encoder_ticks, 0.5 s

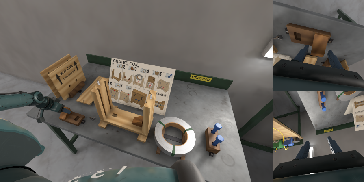R joints 62 86 -59 135 55 -65 56, 450 -327 386, 71 0 -71, 1 100 1, 60. L joints 37 76 -78 64 113 -27 -28, 413 605 65, 41 0 -91, 0 100 0, 65. Torso joints 486. Base. Head 19 43. Camera 107 27 679, 69 24 -69, 33 -94 0
2754,3027,1380,3582,2675,1309,2686,60,2470,2909,1162,2776,3331,1746,1725,65,486,0,0,2048,2266,2541

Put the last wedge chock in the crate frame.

2754,3027,1380,3583,2675,1309,2687,60,2459,2849,1180,2695,3353,1739,1679,65,487,0,0,2048,2266,2541
